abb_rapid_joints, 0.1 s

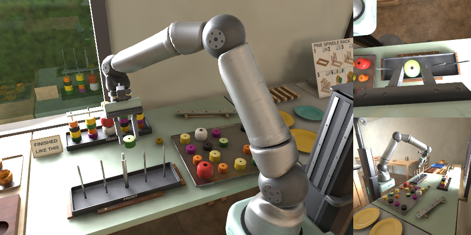R joints 68 29 17 91 10 85 36, 350 -335 203, -1 50 -86, 100 0 -1, 38. Torso joints 470. Base. Camera 467 358 718, -31 -79 -53, -93 36 1
MoveAbsJ [67.8,28.9,17.4,91.1,10.0,85.3,36.3], vmax, fine, tool0;
g_MoveTo 38.0;
Set_torso [469.9];
Set_base [0.0,0.0,0.0];

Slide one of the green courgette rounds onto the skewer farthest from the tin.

MoveAbsJ [63.9,33.4,19.4,84.1,10.0,86.1,41.8], vmax, fine, tool0;
g_MoveTo 35.8;
